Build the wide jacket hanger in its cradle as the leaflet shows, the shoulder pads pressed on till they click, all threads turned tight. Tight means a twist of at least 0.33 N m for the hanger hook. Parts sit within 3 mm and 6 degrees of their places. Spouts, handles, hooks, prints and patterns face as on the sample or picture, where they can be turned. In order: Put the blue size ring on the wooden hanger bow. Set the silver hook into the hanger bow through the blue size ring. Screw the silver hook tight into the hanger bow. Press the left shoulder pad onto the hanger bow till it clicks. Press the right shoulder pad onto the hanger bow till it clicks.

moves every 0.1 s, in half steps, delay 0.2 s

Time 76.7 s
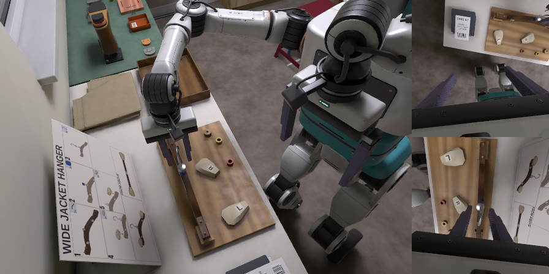C551 R468668365500600500405500468044e481603439 L542620328500600500439500579128e607570293

R500502500500412500500e500502500
R500500500500398500500
R500498500500392500500
R500500500500390500500
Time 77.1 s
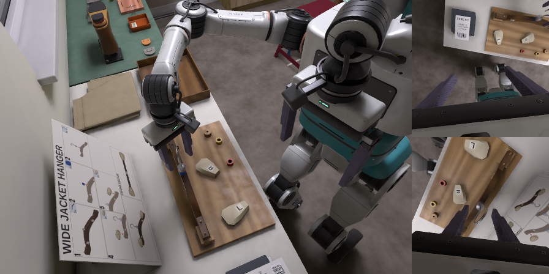C551 R467669365500600500434500425060e481604439 L542620328500600500439500579128e607570293

R499500502500390500500
R500500500500390500500
R500500500500390500500
R500500500500392500500e500498500
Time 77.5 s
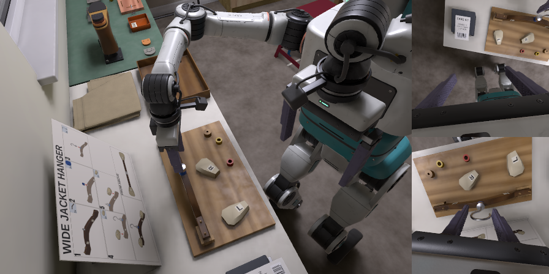C551 R467668365500600500511500401060e480606439 L542620328500600500439500579128e607570293

R500500500500392500500
R500500500500390500500
R500500500500390500500
R500500500500390500500
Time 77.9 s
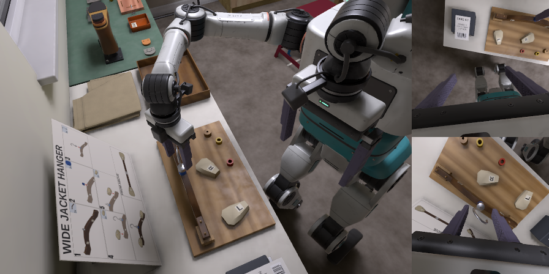C551 R468668365500600500581500441060e480606439 L542620328500600500439500579128e607570293

R500500500500390500500
R500500500500390500500
R500500500500390500500
R500502500500392500500
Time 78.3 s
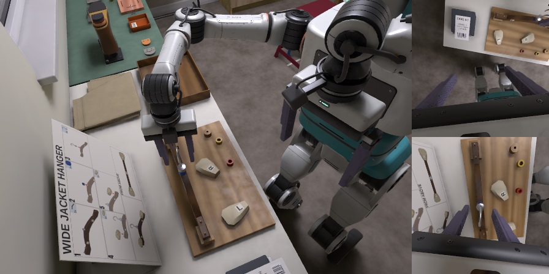C551 R467668365500600500598500521060e480608439 L542620328500600500439500579128e607570293

R500500500500392500500e500498500
R500500500500390500500
R500500500500390500500
R500500500502390501500
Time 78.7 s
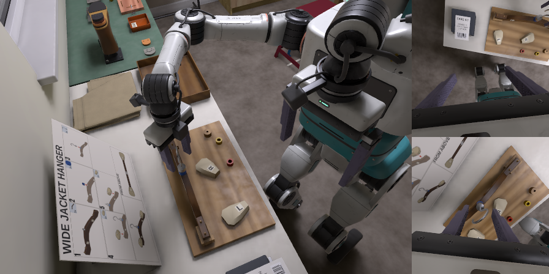C551 R467669365500600500551500586060e480609439 L542620328500600500439500579128e607570293

R498500499502390501500
R500500500500390500500
R500500500500390500500
R500500500500394500500
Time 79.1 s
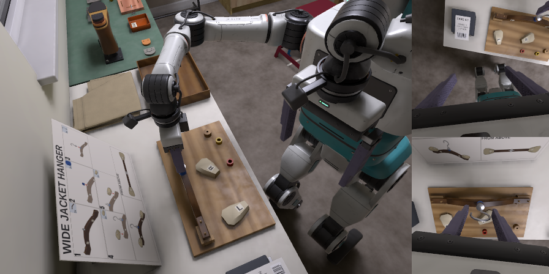C551 R467669365500600500470500595060e479611438 L542620328500600500439500579128e607570293

R501500498500404500500e501496498
R500500500500420500500
R500500500500454500500
R500500500500484500500
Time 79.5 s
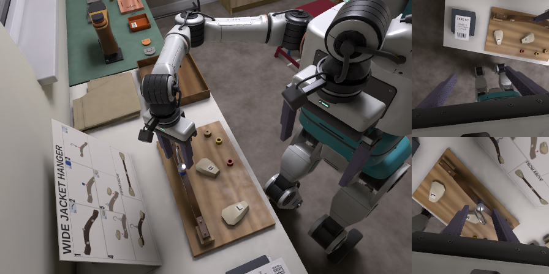C551 R467669365500600500412500548060e479611438 L542620328500600500439500579128e607570293

hold
hold
R500500500500506500460
R500500500500512500460
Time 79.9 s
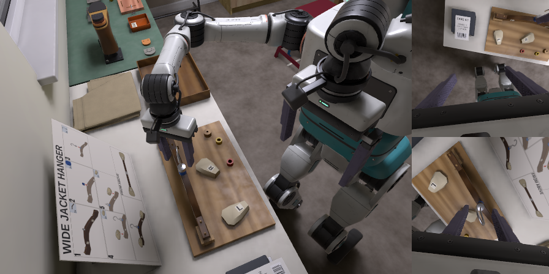C551 R467669365500600500407501536060e479611438 L542620328500600500439500579128e607570293

R500500500500520500460
R500500500500530500500
R500500500500548500461
R500500500500568500500
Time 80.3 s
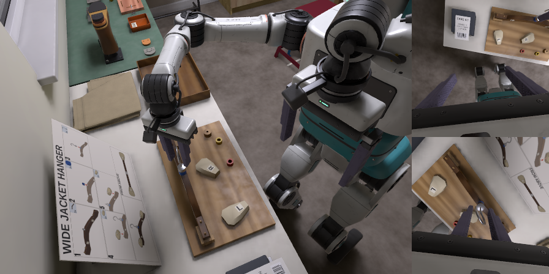C551 R467669365500600500411500547028e479611438 L542620328500600500439500579128e607570293

R500500500500588500500
R500500500500602500500
R500500500500608500500
R500500500500610500500e501492503
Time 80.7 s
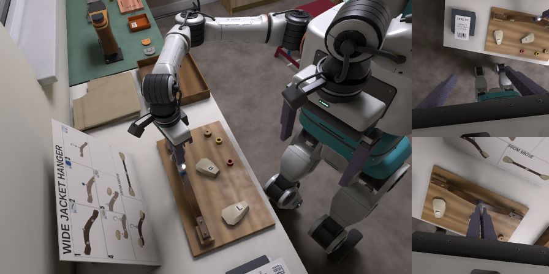C551 R467669365500600500450500587004e479611439 L542620328500600500439500579128e607570293

R500500500500610500500
R500500500500610500500
R500500500498610499500
R500500500498610499500
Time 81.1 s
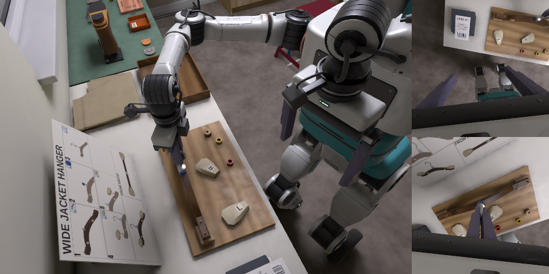C551 R467669365500600500531500595004e480610438 L542620328500600500439500579128e607570293

R500500500498610499500e501490503
R500500500498610499500
R500500500497610501500
R500500500497610501500
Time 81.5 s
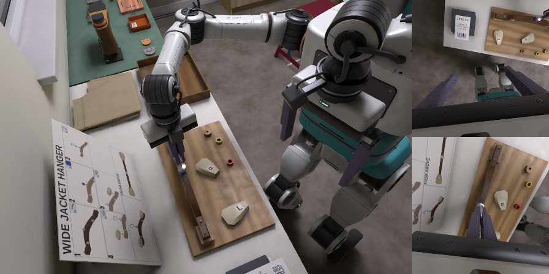C551 R467669365500600501591500541004e480609438 L542620328500600500439500579128e607570293

R498500499498610499500
R498500499498610499500
R500500500497610501500
R501500498499610502500e502490501
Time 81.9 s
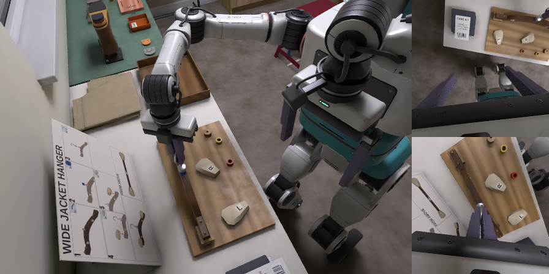C551 R467669365500600501592500460004e480608438 L542620328500600500439500579128e607570293

R499500497499610502500
R498500499499610502500
R498500499499610502500
R498500499500610500500e502490501
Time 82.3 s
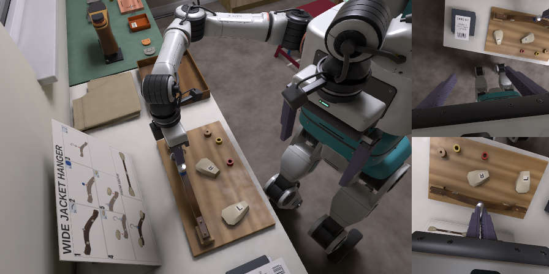C551 R468669365500600500532500405004e480606439 L542620328500600500439500579128e607570293

R500500500500610500500
R500500500501610503500
R500500500501610503500
R500500500502608501500
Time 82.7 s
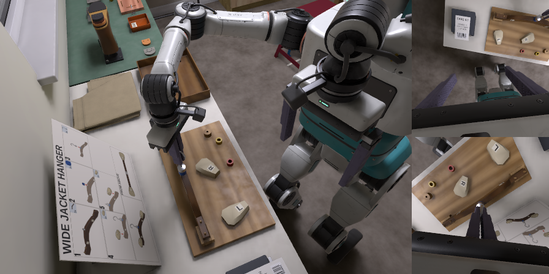C551 R467669365500600500452500412004e480605439 L542620328500600500439500579128e607570293

R500500500502598501500e503486497
R500500500502580501500
R500500500502546501500
hold
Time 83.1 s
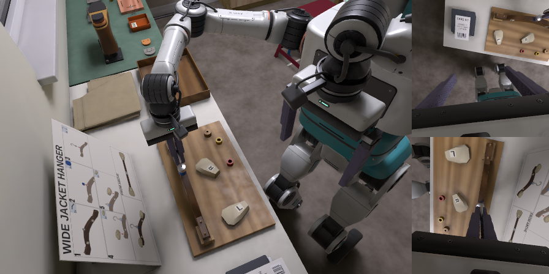C551 R467669365500600500404500470004e481603439 L542620328500600500439500579128e607570293

R500500500502502501500
hold
R500500500502500501540
R500500500502496501540
R500500500502490501540
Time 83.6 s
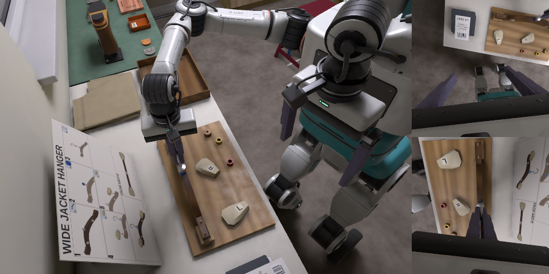C551 R467669365500600500401500483004e481602439 L542620328500600500439500579128e607570293

R500500500502480501540
R500500500502470501540
R500500500500452500520
R500500500500432500500
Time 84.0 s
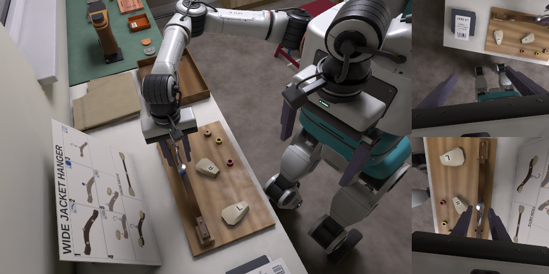C551 R467669365500600500404500472044e481603439 L542620328500600500439500579128e607570293

R499502502500412500500
R500502500500398500500
R500500500500392500500
R500500500500392500500
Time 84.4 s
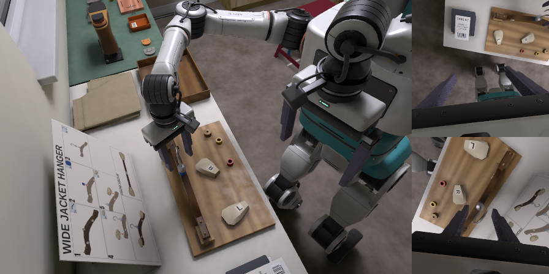C551 R467669365500600500434500425061e480604439 L542620328500600500439500579128e607570293

R500500500500392500500e500502500
R500500500499390502500
R500498500499390502500
R500500500500390500500
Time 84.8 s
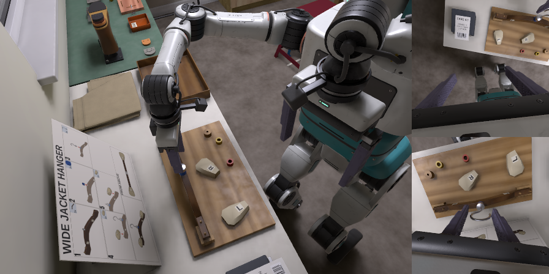C551 R467669365500600500521500402061e480606439 L542620328500600500439500579128e607570293

R500500500500390500500
R500502500502390501500
R500500500502390501500e501500498
R500500500500390500500
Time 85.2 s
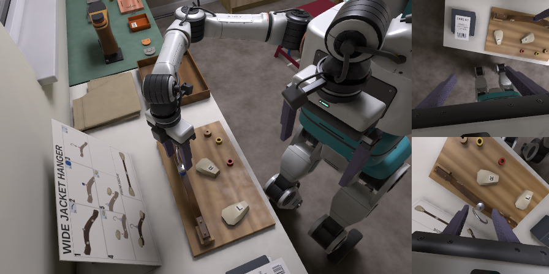C551 R467669365500600500581500441061e480607439 L542620328500600500439500579128e607570293

R500498500500392500500
R500500500500392500500
R500500500500390500500
R499500502502390501500
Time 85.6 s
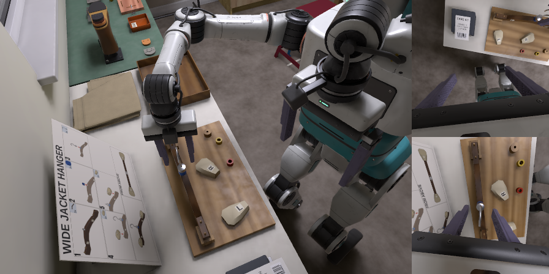C551 R467669365499600500598501520061e480608439 L542620328500600500439500579128e607570293

R500502500502390501500
R501500498501390498500e500502500
R500500500501390498500
R500500500500390500500
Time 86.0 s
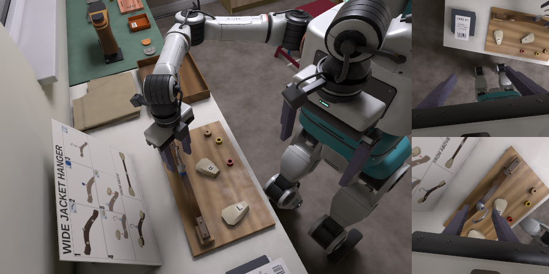C551 R467669365500600500542500591061e479610439 L542620328500600500439500579128e607570293

R500500500500390500500
R500500500502392501500
R500500500501392503500e500500500
R500500500500392500500
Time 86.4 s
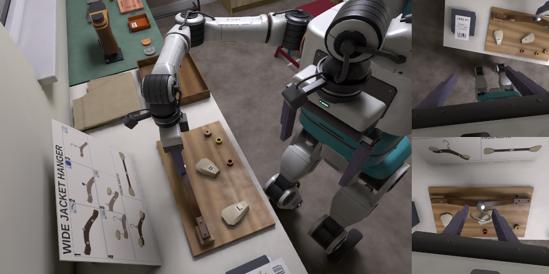C551 R467669365500600500470500595061e479611439 L542620328500600500439500579128e607570293

R499500502500402500500
R500500500500420500500
R500500500500454500500
hold
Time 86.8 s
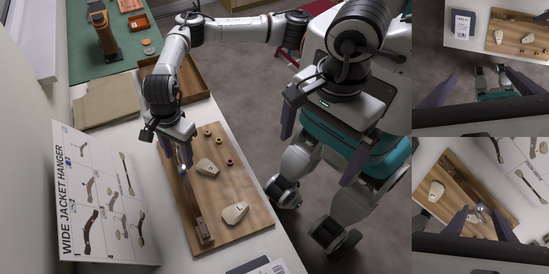C551 R467669365500600500413500548061e479612439 L542620328500600500439500579128e607570293

hold
hold
R500500500500504500460
R500500500500510500460
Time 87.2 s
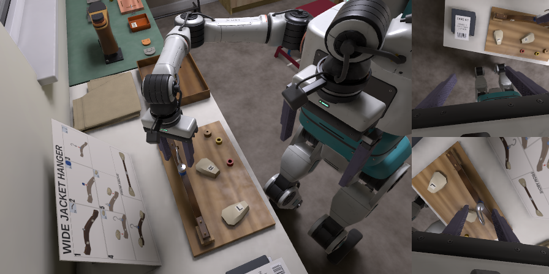C551 R467669365500600500407500537061e479612439 L542620328500600500439500579128e607570293

R500500500500518500460
R500500500500528500500
R500500500500546500460
R500500500500564500473e501492503
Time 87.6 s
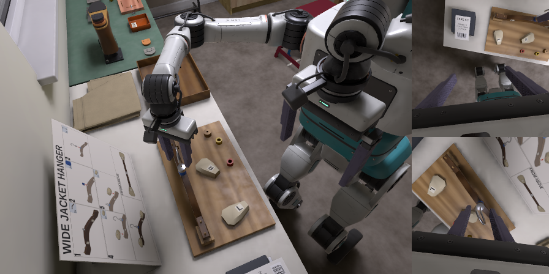C551 R467669365500600500411500546037e479612439 L542620328500600500439500579128e607570293

R500500500500582500500
R500500500500596500500
R500502500500604500500
R500502500500604500500
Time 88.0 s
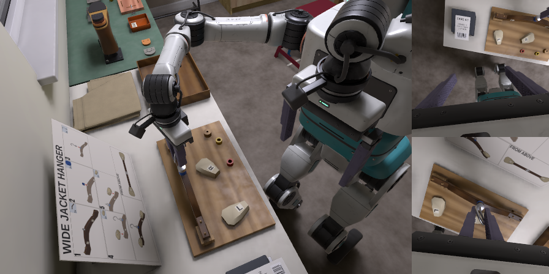C551 R467669365500600500447500585011e479611439 L542620328500600500439500579128e607570293

R500502500500604500500
R498502499500604500500e502490501
R500502500500604500500
R500502500500604500500
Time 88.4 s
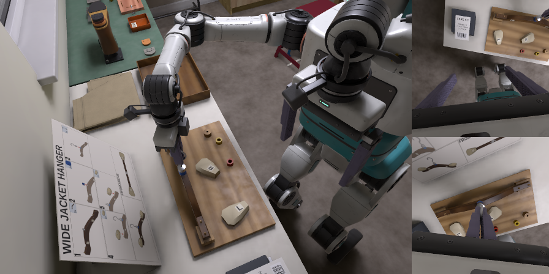C551 R467669365500600500523500597004e479611438 L542620328500600500439500579128e607570293

R500502500498604499500
R500504500498606499500
R500504500498606499500
R498504499498604499500
